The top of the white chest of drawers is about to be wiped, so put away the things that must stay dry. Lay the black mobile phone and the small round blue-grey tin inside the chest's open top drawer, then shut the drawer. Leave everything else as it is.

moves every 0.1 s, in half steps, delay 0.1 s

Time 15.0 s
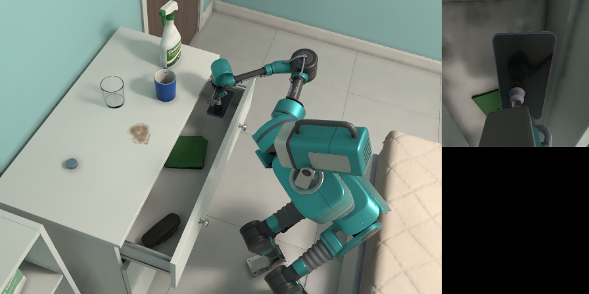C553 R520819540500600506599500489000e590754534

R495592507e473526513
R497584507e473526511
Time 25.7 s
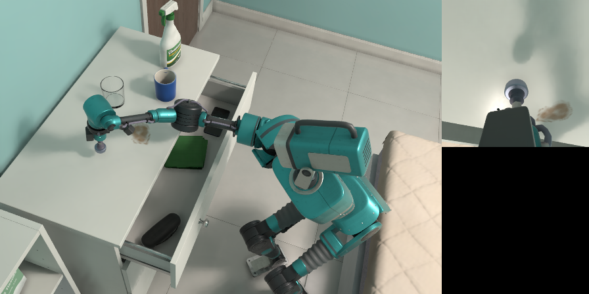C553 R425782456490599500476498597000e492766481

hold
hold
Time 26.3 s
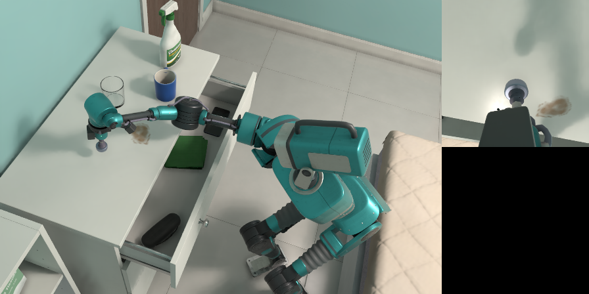C553 R426781456490599500476498597000e492765481

R519500497500492500500e509504526
R540502493500482500500e512504547
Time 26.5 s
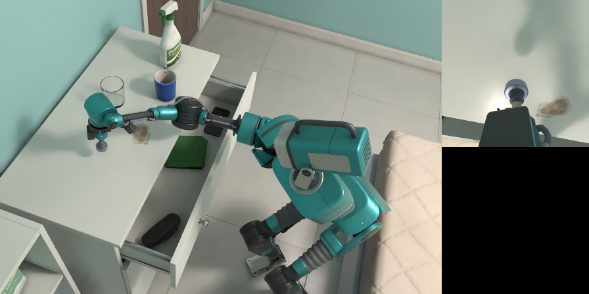C553 R427781455490599499473498596000e493765483

R559502491500472498500e521500561
R572504487501466496500e525494564
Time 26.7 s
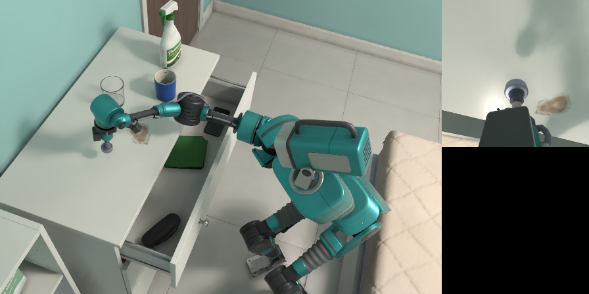C553 R433781454490599499464497593000e495765490

R580504486501464496500e527484562
R582504487501464496500e527484554
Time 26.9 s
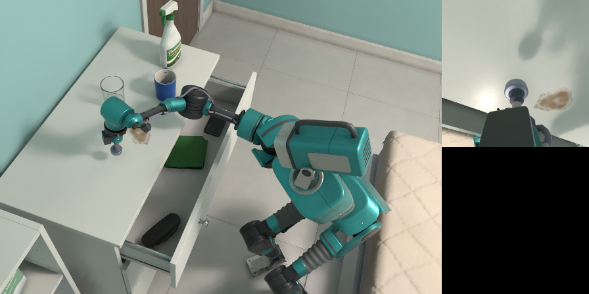C553 R442782453491600498451497587000e498764497

R582504485500462498500e528492548
R580504484500462498500
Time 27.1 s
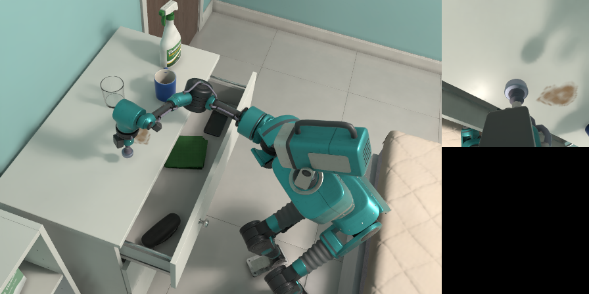C553 R451782451491600497440497580000e501763502

R580504486501462496500
R580506486501462496500
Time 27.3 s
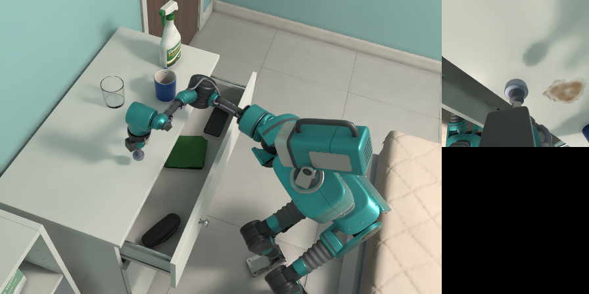C553 R460783449493600497429497570000e503763506

R580504484500462498500
R580506484500462498500
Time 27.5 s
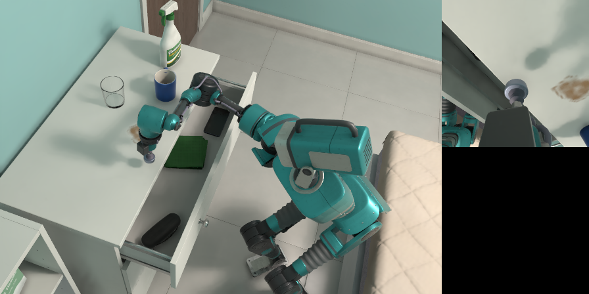C553 R469783448494600496419497559000e505764509

R578512486498464498500
R574522485498464498500
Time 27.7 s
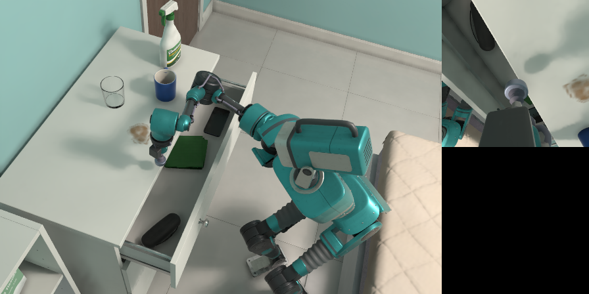C553 R477785446495600495412498547000e507764511

R566542484500466498500
R554562486500470498500
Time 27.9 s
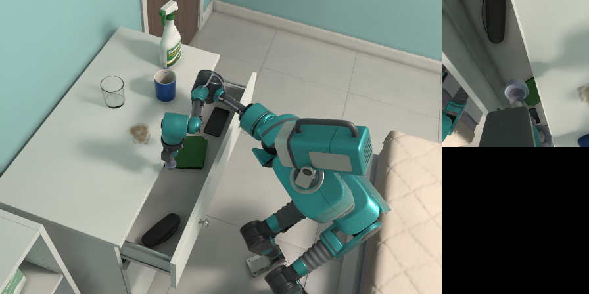C553 R485789444496600495407498535000e508765513

R534584490498478498500
R514598492498488500500
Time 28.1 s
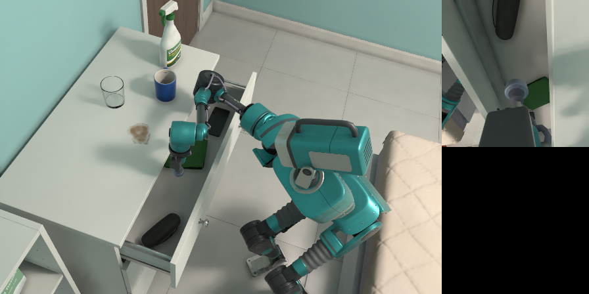C553 R489798443497600494404499527000e510768515

R499604494
R491606494
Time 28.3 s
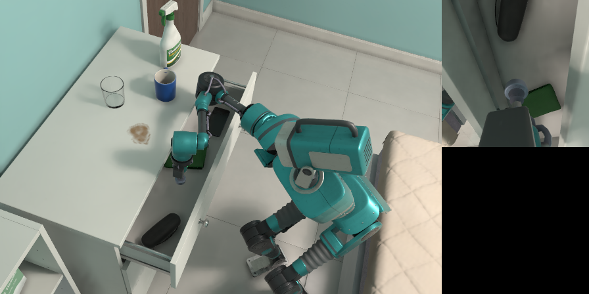C553 R489810442497600494403499525000e510771515

R491604496
R491600496
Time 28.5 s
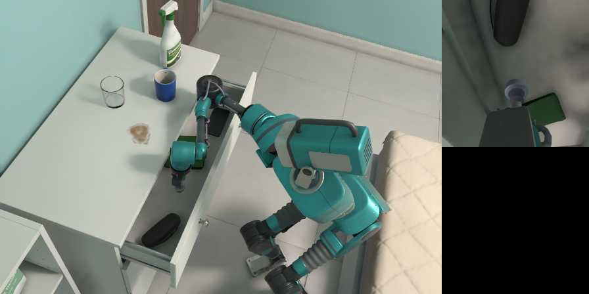C553 R488821442497600494403499525000e510775515

R493592497e496528491
R495584495e494522491
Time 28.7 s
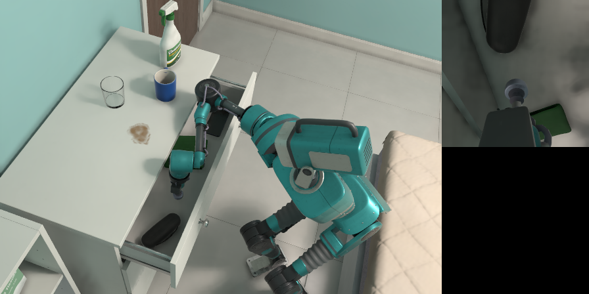C553 R487832442497600494403499525000e510779514

R497568495
R498550498
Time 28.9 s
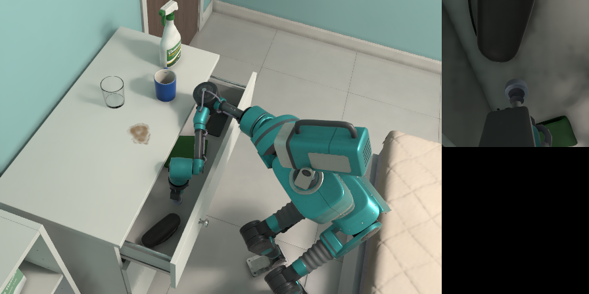C553 R487840441497600494403499525000e509781512

R500532500
R500518498500500500530
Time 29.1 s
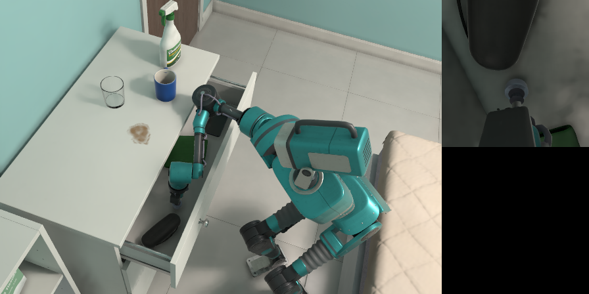C553 R487843441497600494403499525000e509782512

R498508498
R500502500
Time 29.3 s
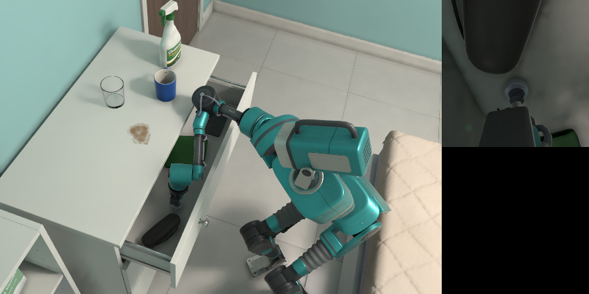C553 R487845441497600494403499525040e509783511

hold
hold
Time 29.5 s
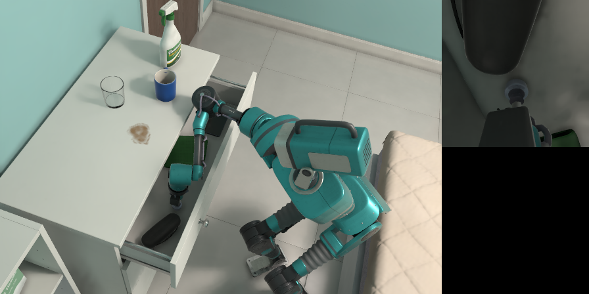C553 R487845441497600494403499525040e509783511

hold
R500482502
R502462502
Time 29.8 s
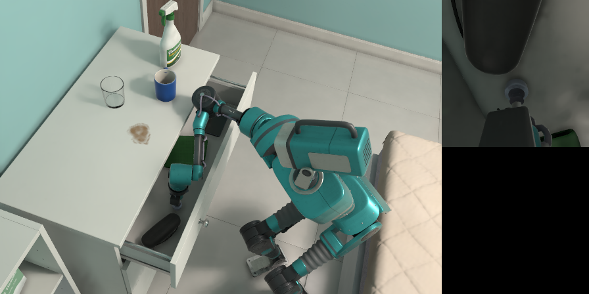C553 R487844441497600494403499525040e509783512

R504436503500498500500
R506416503
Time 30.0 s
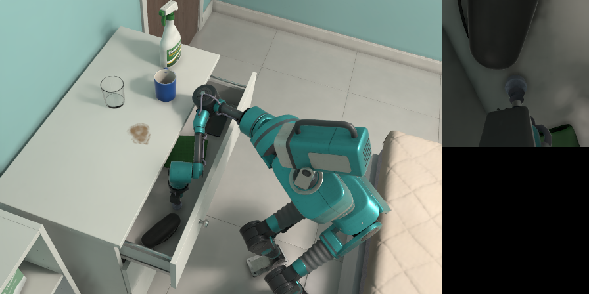C553 R487839441497600494403499525040e510780513

R510404500504498503500
R515398495506496503500
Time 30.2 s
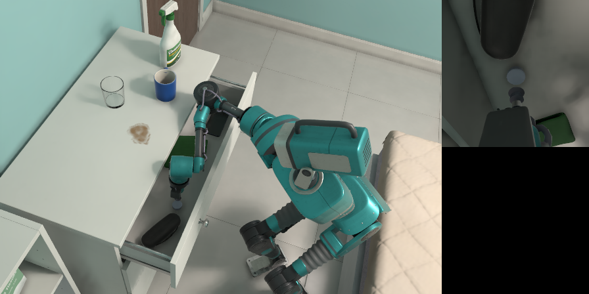C553 R488829441497600494403498524040e510777514

R520398492507496503500
R523404488509494504500e479466480
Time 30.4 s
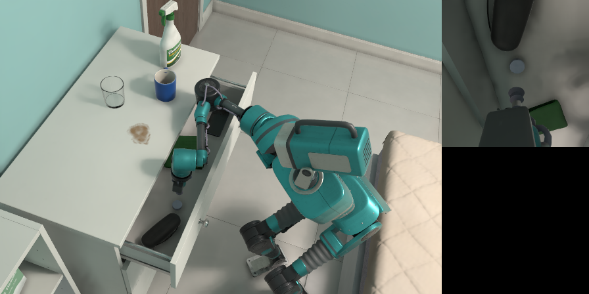C553 R490817441495600496403496522040e508774513

R521426484509494506500
R520450481509494506500
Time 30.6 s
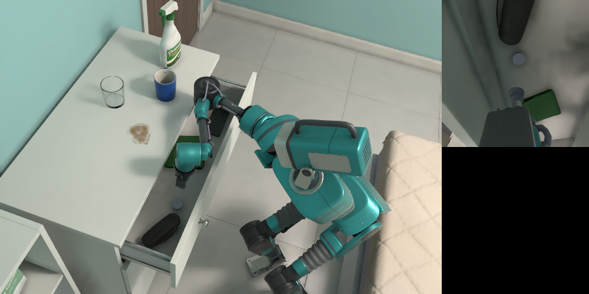C553 R492807439493600500402493520040e506770510

R516462481509494504500
R516464479509492504500e480452468
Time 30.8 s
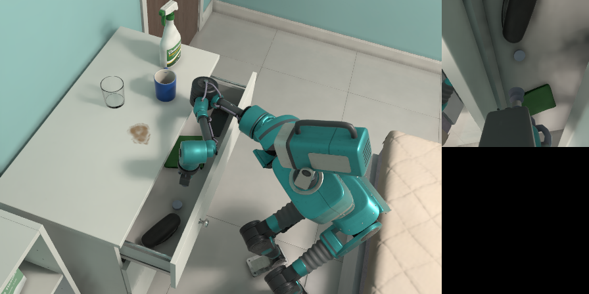C553 R494802437491600503402490517040e503769506

R517472475507492503500
R514482478507494503500
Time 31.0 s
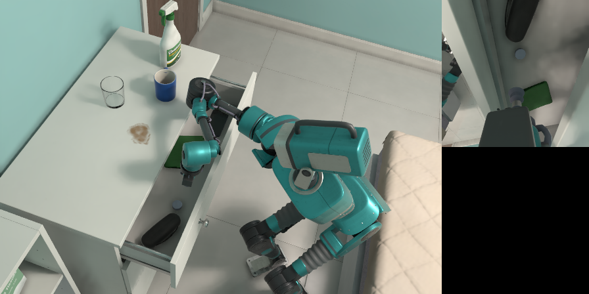C553 R496798435489599506402488514040e501763503

R512488482509496504500
R514488480509496504500
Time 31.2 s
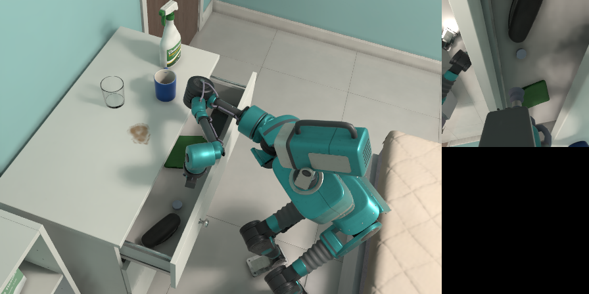C553 R498797432487599509402486512040e499762499

R516488479509494504500e508386469
R517488473511492506500e506384458
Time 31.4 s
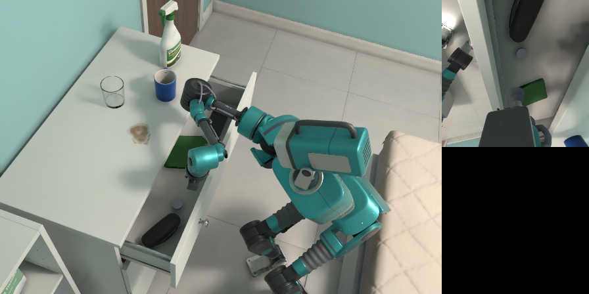C553 R500796430486598512402485509040e498755496

R526488458519488510500e492418425
R534494439524484511500
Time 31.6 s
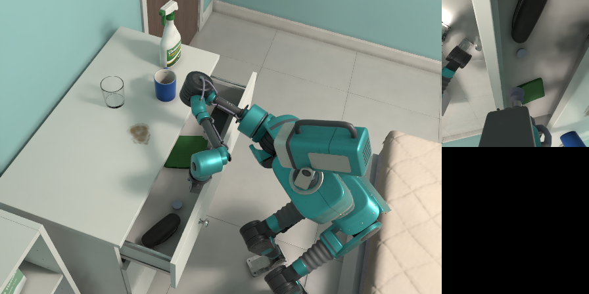C553 R502794427482597517402481505040e498745488

R538498430528482511500
R538500430529482509500e499462365
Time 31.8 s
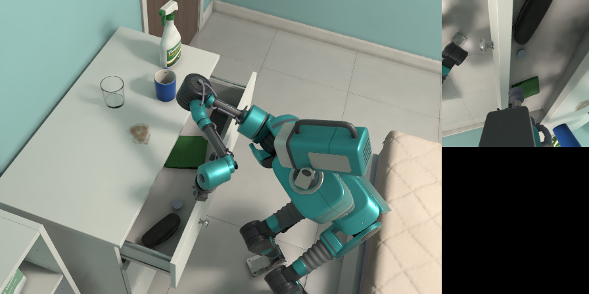C553 R506794419477594526403477496040e496741473

R533508435529484509500e509470374
R525518442531484510500e515490379
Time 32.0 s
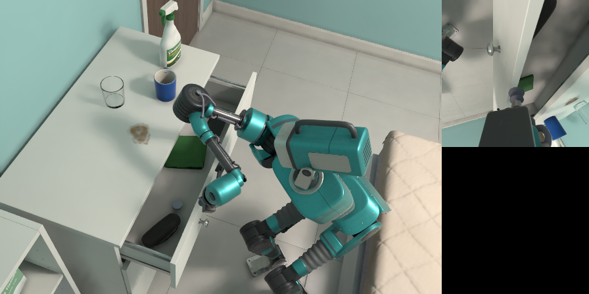C553 R510794411471589534404474487040e497737458

R514534448531484508500e515512389
R505548452531484506500e523512397
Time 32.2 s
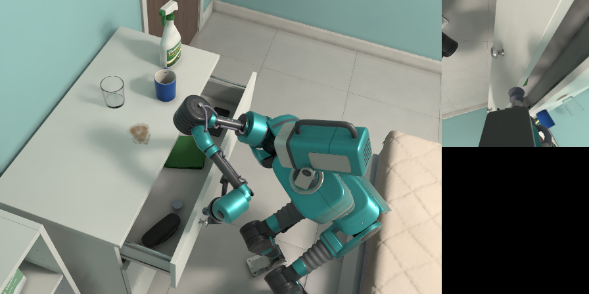C553 R512797405466583543406473478040e498738446

R496560458531484506500e528514406
R486564467529486506500e528522416
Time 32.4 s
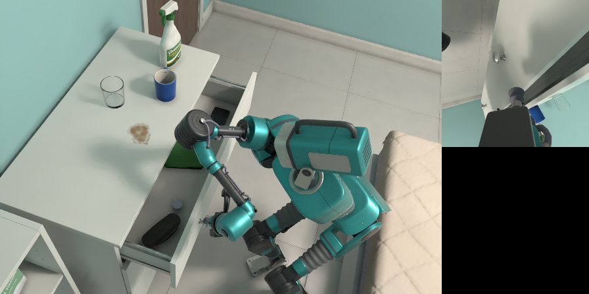C553 R512803400461577551408474469040e502740435

R474560477526488505500e520530439
R464548487520490504500e514524460
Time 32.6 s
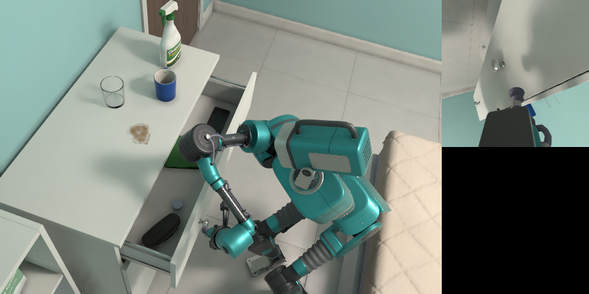C553 R510810397457570558411477462040e504743427

R457528500511494504500e502512488
R452512507503496505500e495502507
